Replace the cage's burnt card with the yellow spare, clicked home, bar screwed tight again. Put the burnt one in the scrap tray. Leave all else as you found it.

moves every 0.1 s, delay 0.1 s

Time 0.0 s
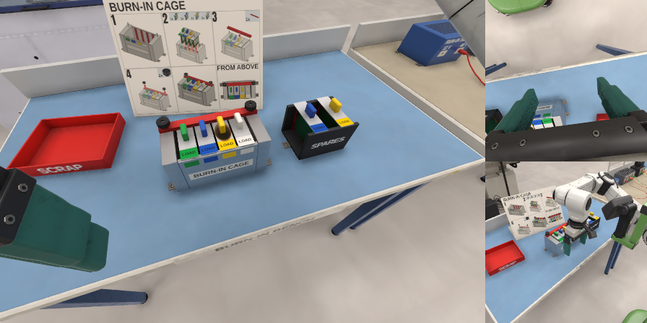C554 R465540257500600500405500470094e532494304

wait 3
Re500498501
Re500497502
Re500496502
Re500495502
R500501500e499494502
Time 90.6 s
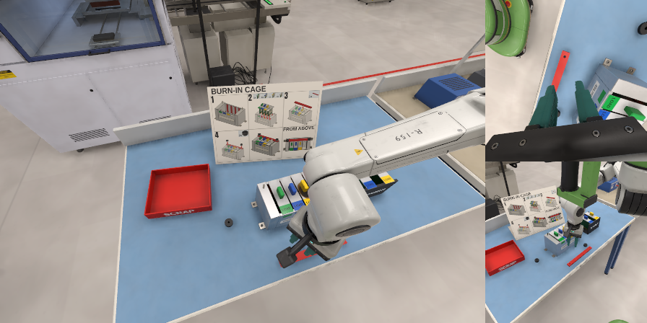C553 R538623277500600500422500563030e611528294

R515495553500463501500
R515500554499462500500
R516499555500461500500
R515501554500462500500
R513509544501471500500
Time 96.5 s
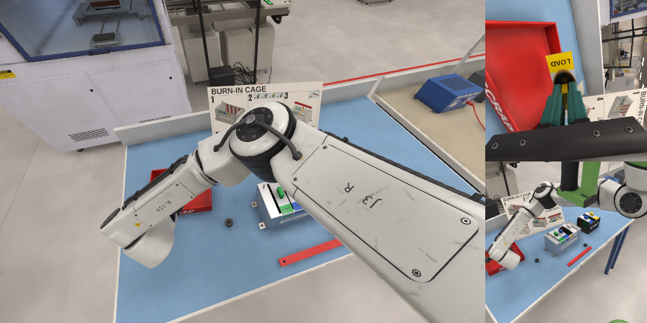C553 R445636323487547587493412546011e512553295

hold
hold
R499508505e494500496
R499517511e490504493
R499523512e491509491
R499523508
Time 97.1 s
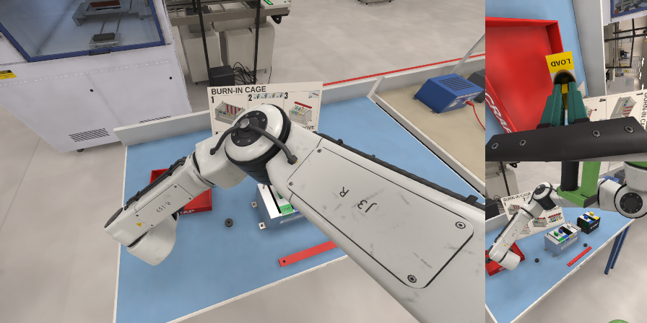C553 R445641326487547587493412546011e509555292

R499519505
R500515502
R500511501
R500509500
hold
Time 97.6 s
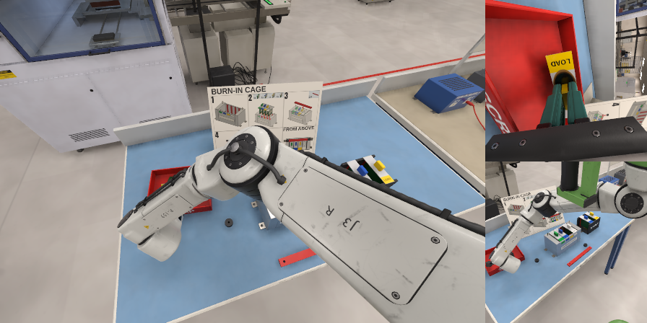C553 R445650328487547587493412546011e507561289

hold
R500500499
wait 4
R500500499
hold
hold
R500500499499500500525
hold
hold
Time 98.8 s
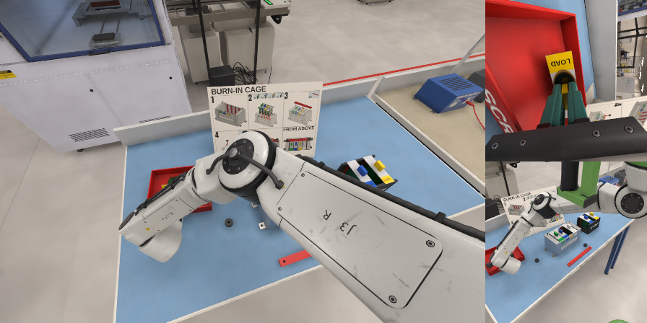C553 R445651327487547588493412546011e507562288

hold
hold
hold
R500499498496500499500
R501499493489500498500
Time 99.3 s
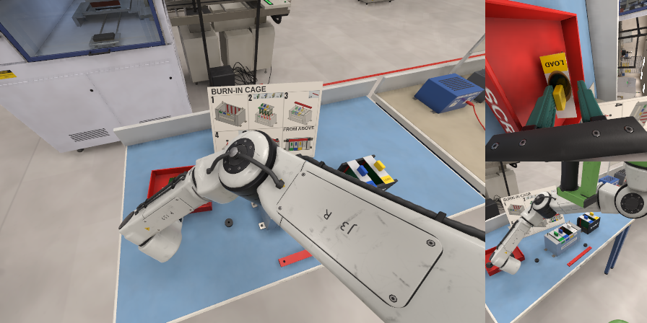C553 R445651327487548587493412547036e508561289

R502498488483500497500
R503497485480500497500
R504490479479500497500
R505479471480500498500
R511468470481503498500
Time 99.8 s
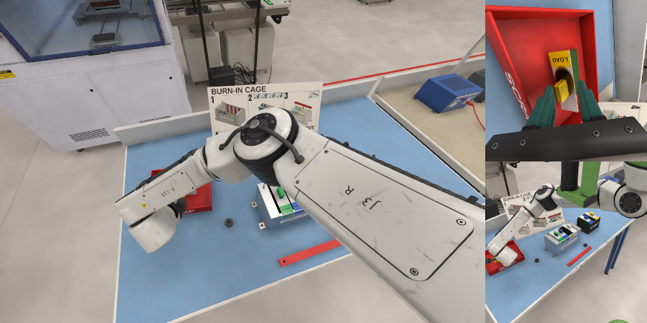C553 R446648319490573567489432573036e516552297

R522459479482509498500
R533454492482514499500
R541454501483518500500
R546457507485520500500
R551462509486520501500
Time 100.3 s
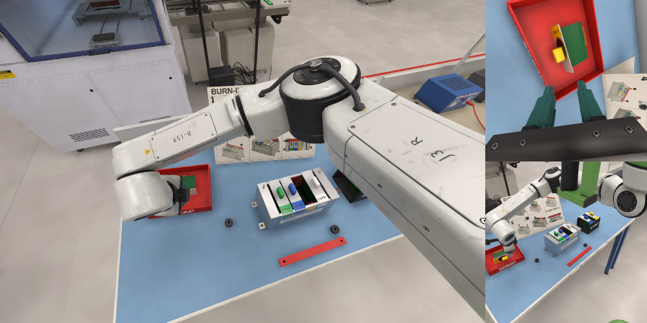C553 R459628312500590544503456590036e531541306

R556469510488519502500
R560477510490518502500
R562486510492516501500
R564493511494515501500
R565498510496514501500
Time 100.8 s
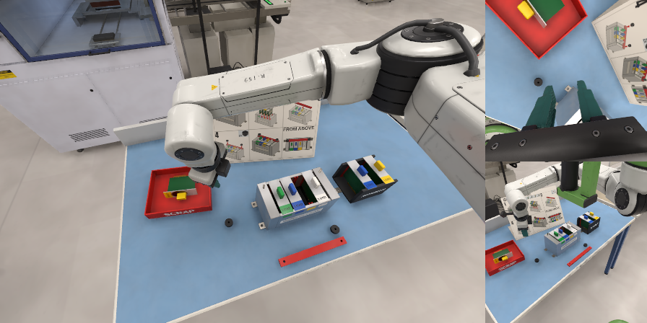C553 R491613318509597522537476590036e569533309

R565501510497513501500e561501486
R564501510497512501500
R563501510497512502500
R563501510497512502500
R563501511497513501500
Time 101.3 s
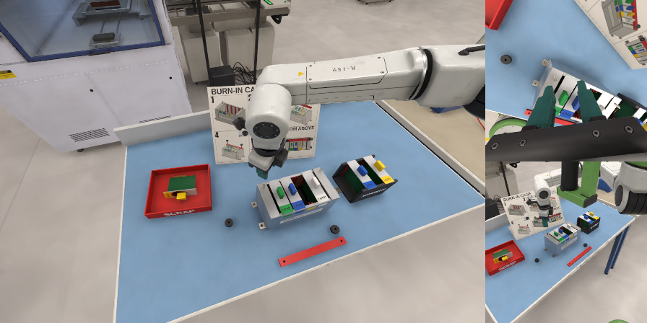C553 R525613324510599514557483580036e601533299

R563501511497513501500
R563501510498512502500
R563501510498512503500
R563501510498512502500
R563501511498512502500e531503467
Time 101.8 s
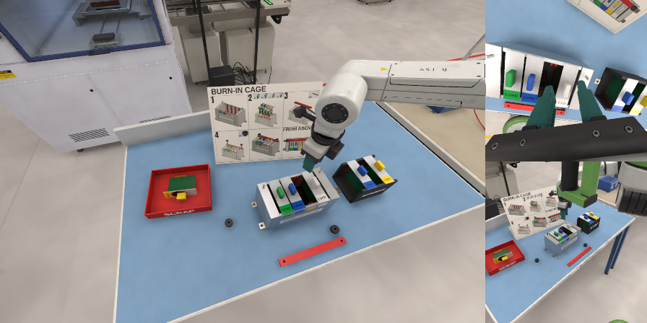C553 R556614329508599508573488567036e620532286

R563501511498512502500e527505468
R562501511498512503500
R562500511498512503500
R562501510498513503500
R562501510499513503500
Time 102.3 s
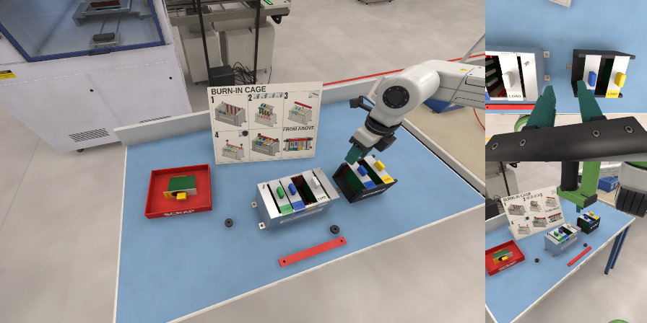C553 R593615336504600502588495547036e635534267

R558505510499511502500
R552512509499510502500
R538519507500507501500
R521524504500504500500
R507520501
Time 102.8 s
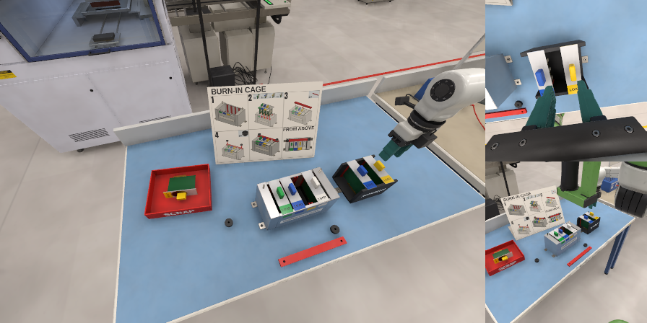C553 R618620340500600500595500531036e637538263

R501510500
hold
hold
hold
hold
R500499500
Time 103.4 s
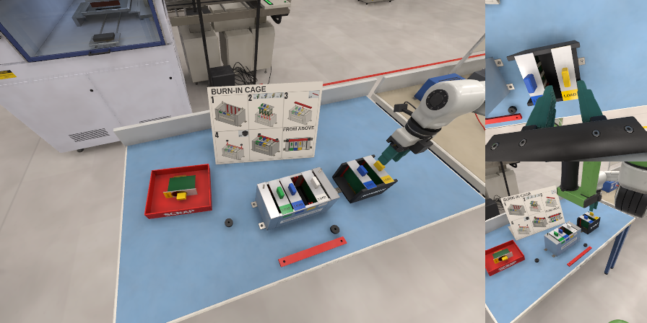C553 R620625341501600500595500530036e637541264

R500499501
hold
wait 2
R500511500
R500521501
R500524501500500501500
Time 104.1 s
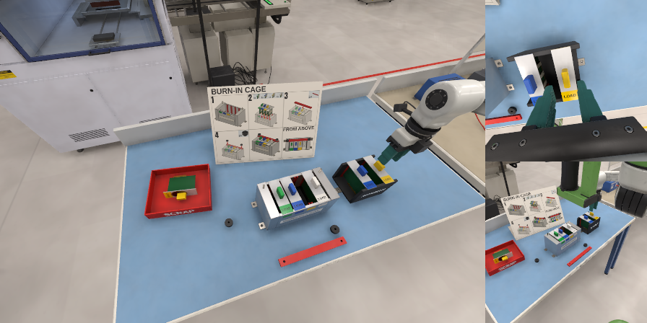C553 R620628341501600500595500530036e636544265

R500519501
R501515500
R500512500
R500507500
hold
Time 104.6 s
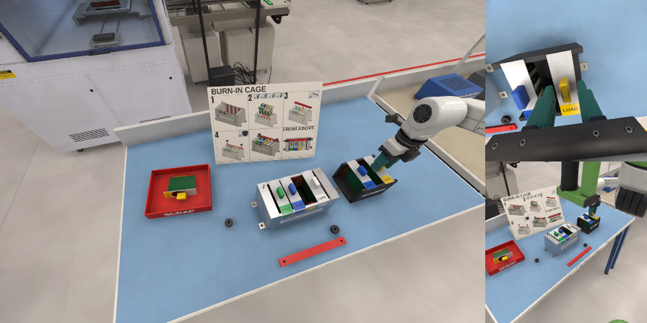C553 R620636341500600500595500530036e634548265

hold
hold
R500500499500500500464
hold
hold
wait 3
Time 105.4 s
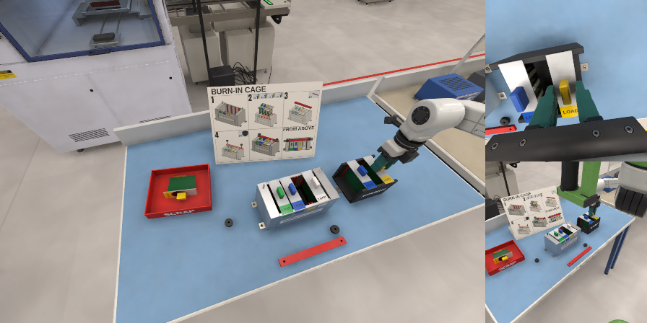C553 R620637341500600500595500530026e634549266

hold
hold
R500494500
R500484500
R500470500
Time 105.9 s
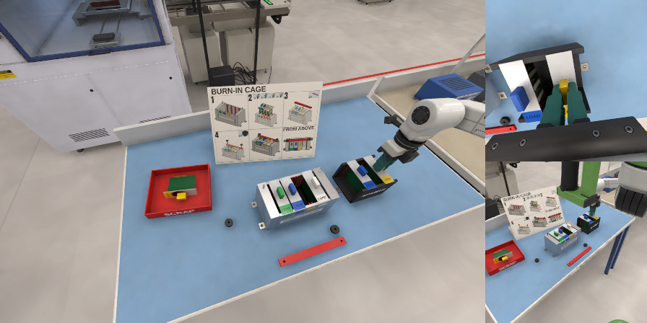C553 R620636341500600500595500530011e635547265

R500457500
R500448500
R501443500500500500500
R497445499e505472494
R491452497
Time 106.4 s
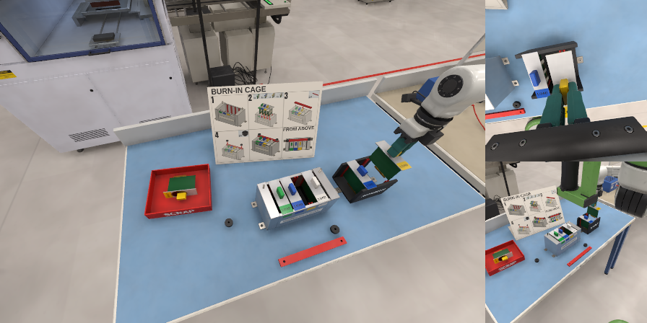C553 R620611341500600500595500530011e639532262

R479466493
R464482489
R451493485
R445498483
R443499482
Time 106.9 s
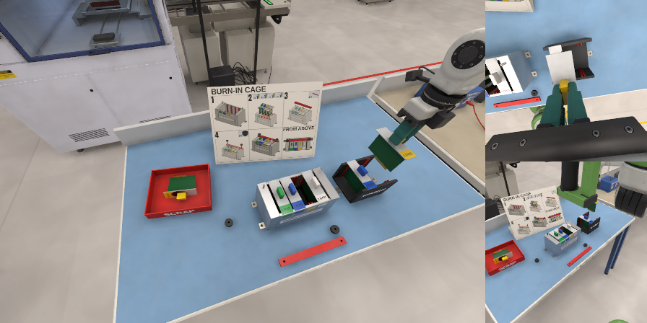C553 R602598336500600500595500530011e638525263

R442500482
R441500482
R441500481
R442499481
R443499482e479502527
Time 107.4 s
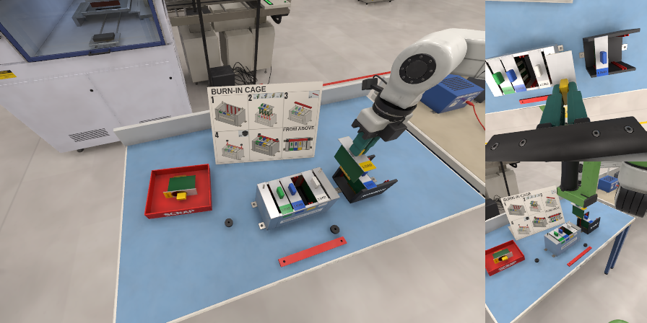C553 R571598326500600500595500530011e631523274

R449503484e479506526
R458510487
R473517491
R487523496
R496522499
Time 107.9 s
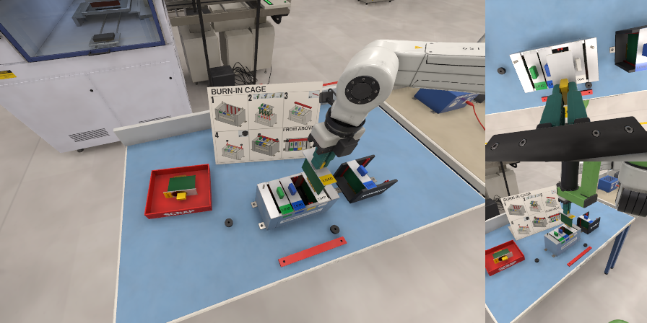C553 R550604319500600500595500530011e622528284

R500518500
R501512500
hold
hold
hold
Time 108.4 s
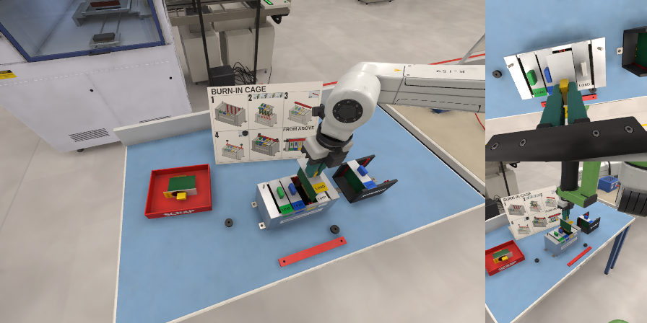C553 R550611319500600500595500530011e622532284

R500500500
R500503500
R500505499
R500505499
R500505500
R500505500
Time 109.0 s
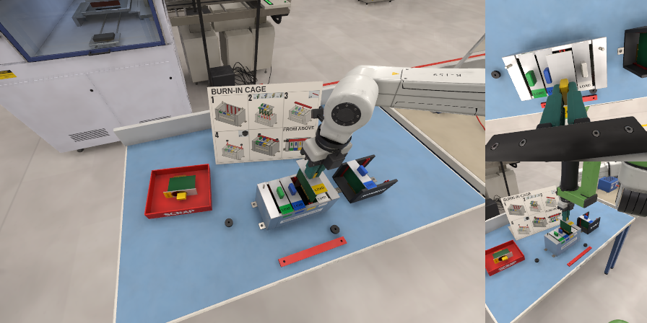C553 R550613319500600500595500530011e622533284

R500505500
R500505500
R500505500
R500505500
R500503500
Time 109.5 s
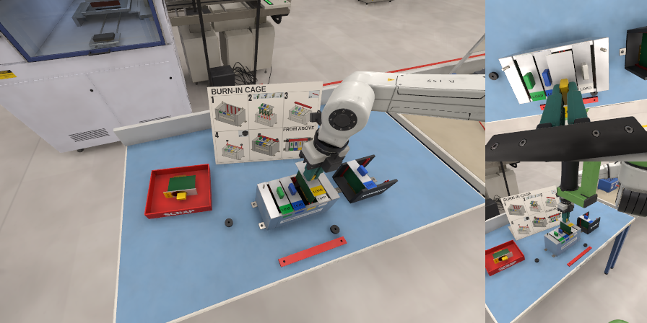C553 R550616319500600500595500530011e621535284

hold
hold
R500509499
R500519499
R500523500
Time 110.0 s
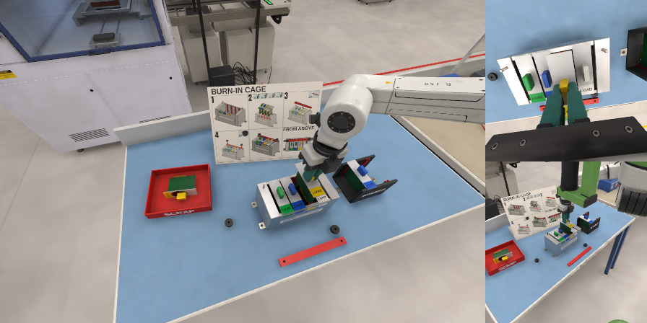C553 R550620319500600500595500530011e621538285

R500522500
R500524500
R500525500
R500523500
R500520500
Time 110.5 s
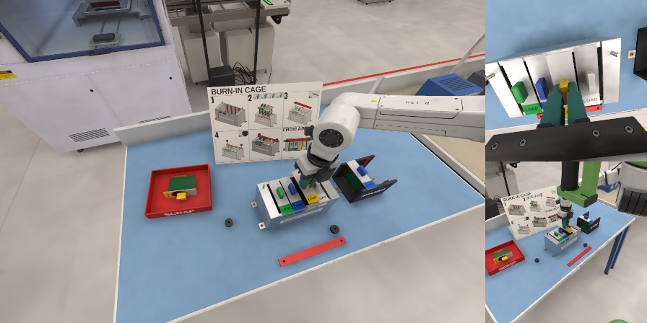C553 R549630319500600500595500530011e619543285

R500517500
R500514500
R500511500
hold
hold
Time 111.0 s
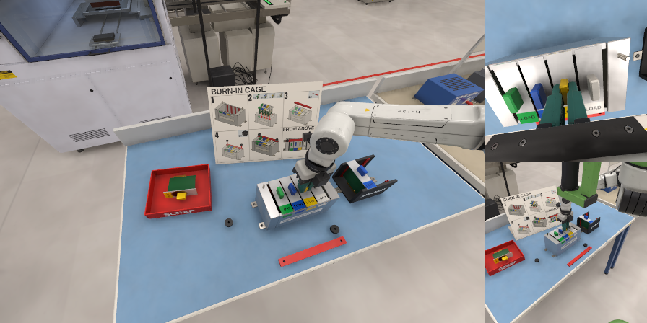C553 R551633321500600500595500530011e620544287

R500503500
R500498500
hold
R500497500
hold
hold
R500499500
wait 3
R500500500500500500522
hold
hold
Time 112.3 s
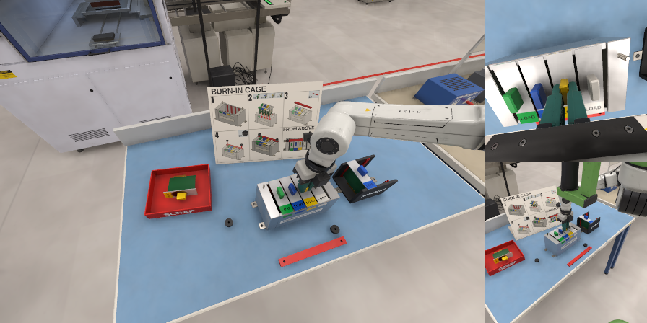C553 R550633319500600500595500530011e619545285

hold
hold
hold
R500493499
R500478499
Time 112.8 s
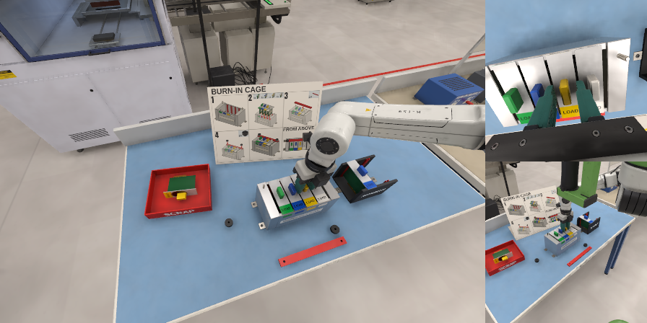C553 R550633319500600500595500530033e619544285

R498468495500498500500
R495471485500492500500
R492480472500482500500
R488490457500470500500
R485497446500460500500
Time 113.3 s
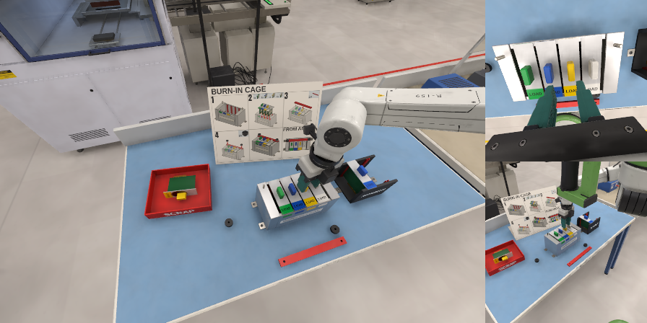C553 R547621310500600500588500548033e621535284

R483499440500456500500
R483501441500456500500
R484505445499459500500
R487514453499462500500
R490526465499464500500
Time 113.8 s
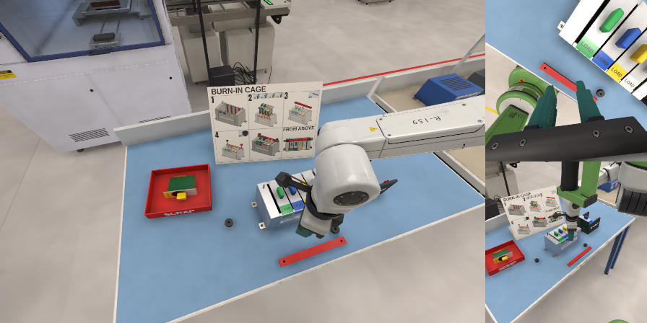C553 R539622280500600500529500596033e614534291

R494538478500466500500
R497547490500466500500
R499548496500471500500
R500539499500484500500
R500525500500495500500e497517499
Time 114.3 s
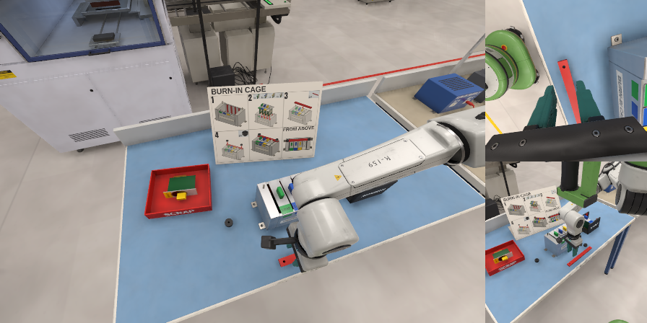C553 R537644272500600500471500596033e604545296

R500511500
hold
hold
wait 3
R501499501
hold
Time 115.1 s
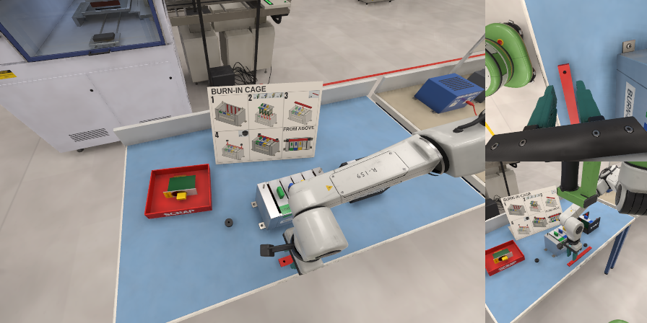C553 R537648272500600500470500595033e604547295

hold
hold
R500512499500500500504
R500524499
R500527500
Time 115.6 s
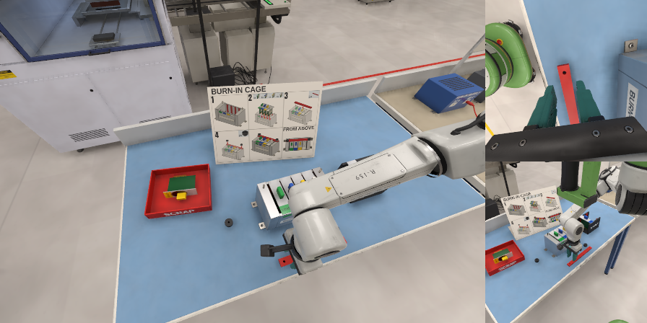C553 R537653272500600500470500595033e603551295

R500522499
R500517499
R500513500
R500508500
hold
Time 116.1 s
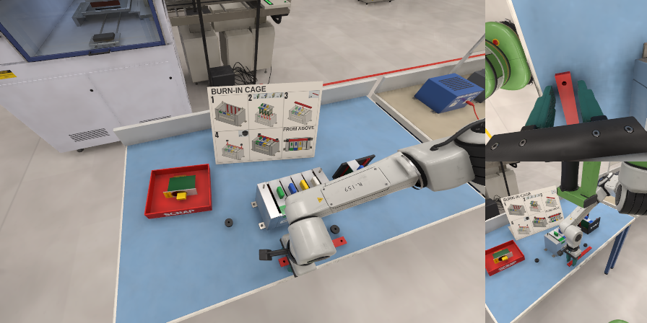C553 R537662272500600500470500595037e602557294

hold
hold
R500499500500500500473
hold
hold
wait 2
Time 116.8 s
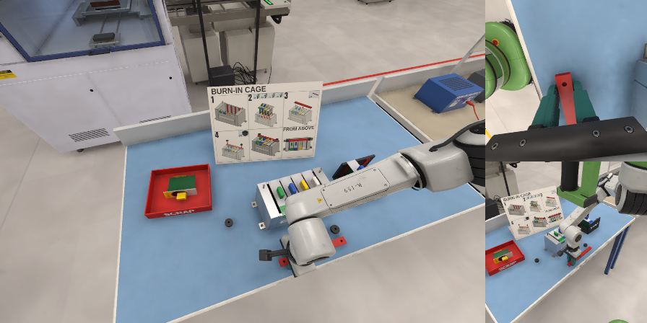C553 R537662272500600500470500595022e602556294

hold
R500491500
R500477500
R500460500
R500447500
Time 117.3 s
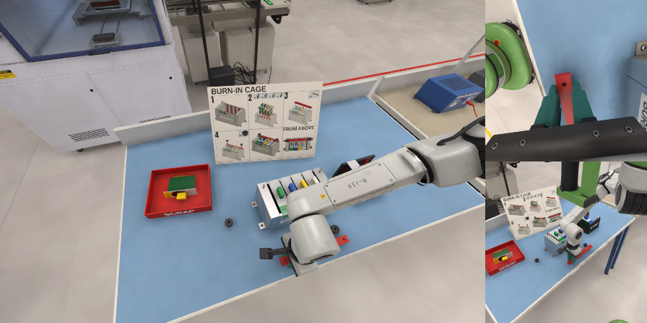C553 R537653272499600500470500595021e603550295

R500440501
R500439501e508456501
R498445508
R494454518
R489468532
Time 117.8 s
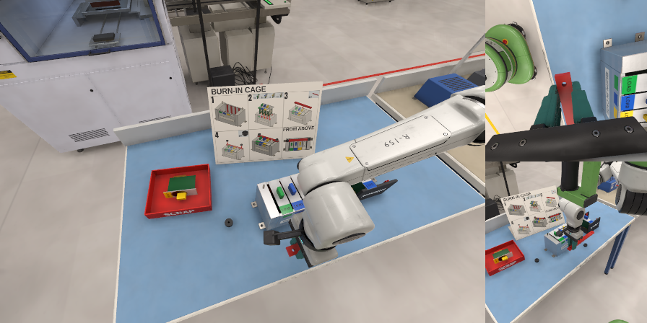C553 R536624276500600500470500595021e607527296

R486483546
R483493556
R482498560
R482499559
R482500557
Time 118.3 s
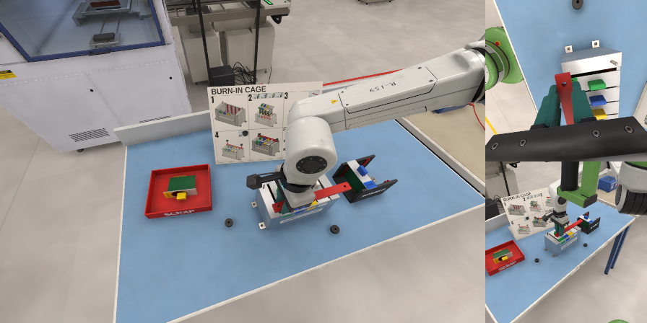C553 R528619301500600500470500595021e602522298

R485504548
R490513535
R494518521
R498519508
R500513502
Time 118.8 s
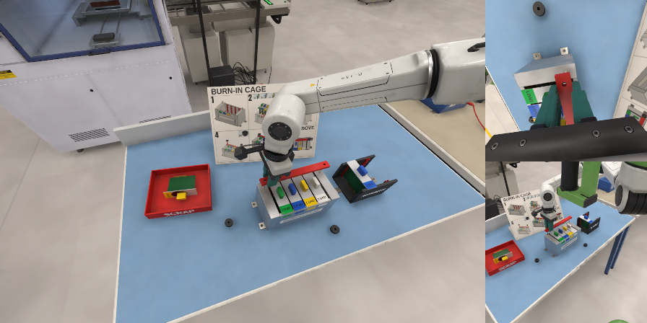C553 R522626320500600500470500595021e594530303

hold
R500501499
R500500499500500499500
hold
hold
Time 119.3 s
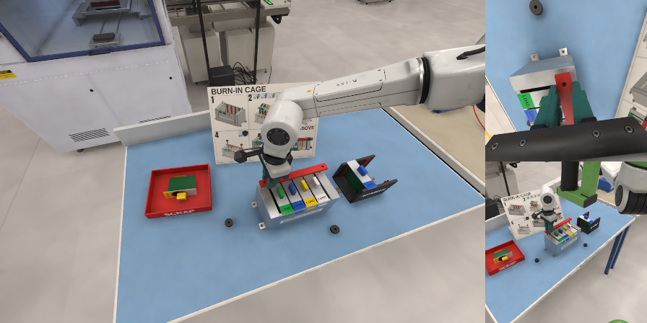C553 R521627320500600500470500595021e593531303

hold
R500500500
R500502500
R500504500
R500504500
R500504500
hold
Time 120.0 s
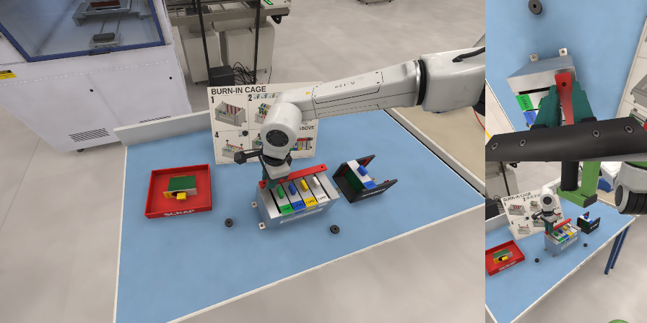C553 R521629320500600500470500595021e593532303

hold
hold
R500504499
R500508499
R500510500
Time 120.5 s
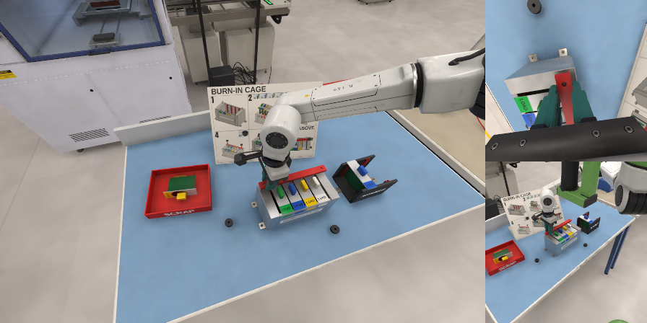C553 R521631320500600500470500595021e592533303

R500508500
R501505500
R501501500
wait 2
R500500500500500500515
hold
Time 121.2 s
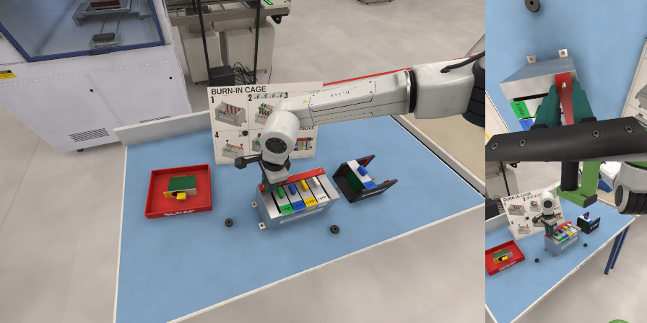C553 R522634320500600500470500595021e592535303

hold
hold
hold
hold
R500492500
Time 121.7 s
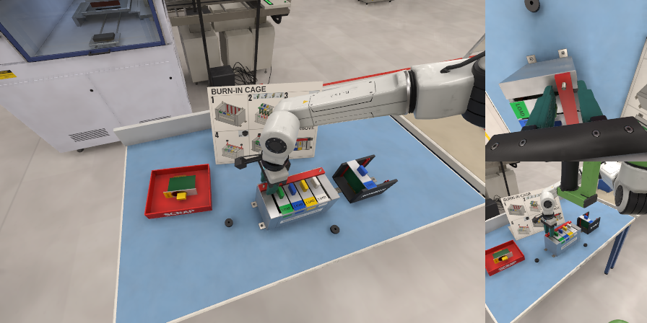C553 R522634320500600500470500595036e592535303

R500478500
R497469498500499500500
R490469493500495500500
R480478487500489500500
R467488479500482500500e476498509
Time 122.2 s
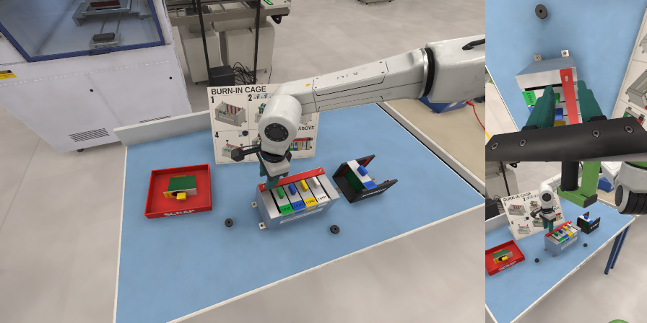C553 R517621318500600500462499593036e591527304

R459497473499476499500
R455500471500473500500
R457504472500474500500
R463510476500477500500
R472521482500478500500
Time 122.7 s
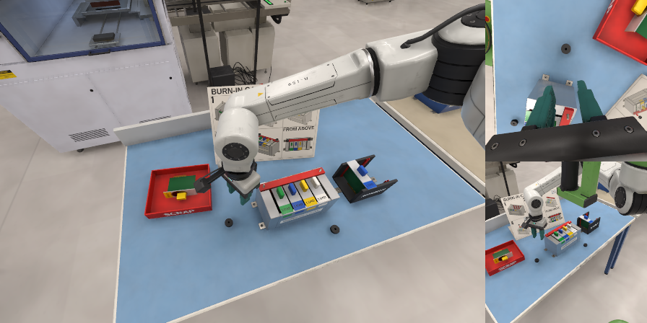C553 R497621305500600500428500570036e575528309

R482532487500478500500
R490540493500479500500
R495545497500480500500
R499542499500485501500
R500532500500492501500
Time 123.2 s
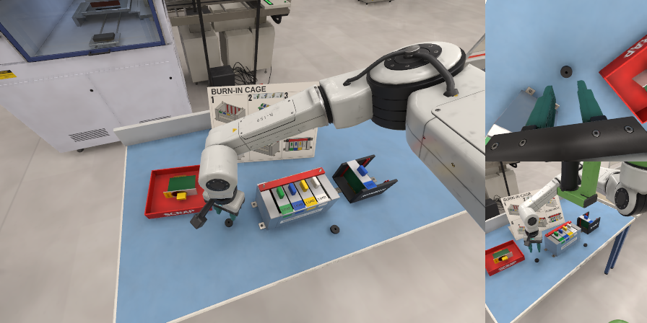C553 R490643300500600500407500536036e561543309

R501519500
R500508500
hold
hold
hold
R500512500500501500504
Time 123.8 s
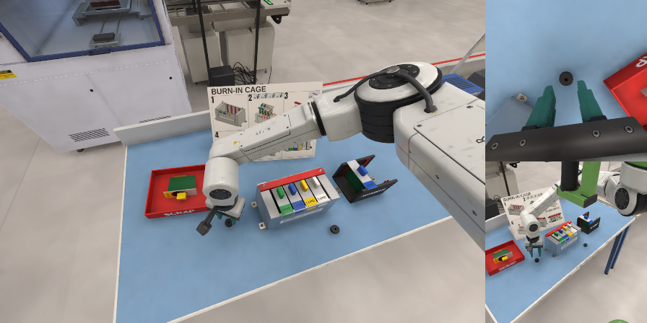C553 R490648300500600500406500534036e560546309

R500524500
R500526500
R500521500
R500517499
R500513500
